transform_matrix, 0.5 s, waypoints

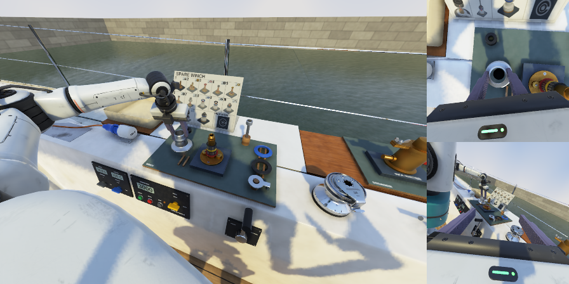R 258 -301 275, 49 87 -7, 86 -46 21, 128. L 495 458 105, 30 15 -94, 44 -90 0, 51. Base. Head 33 40. Camera 141 46 494, 64 41 -65, 54 -84 0
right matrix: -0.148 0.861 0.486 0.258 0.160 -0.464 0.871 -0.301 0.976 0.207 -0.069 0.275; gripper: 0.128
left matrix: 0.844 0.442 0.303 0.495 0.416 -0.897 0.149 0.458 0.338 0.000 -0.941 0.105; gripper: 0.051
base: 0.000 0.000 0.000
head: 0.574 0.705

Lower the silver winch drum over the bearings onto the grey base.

left matrix: 0.868 0.383 0.315 0.496 0.359 -0.924 0.135 0.447 0.343 -0.005 -0.939 0.185; gripper: 0.041
head: 0.572 0.705
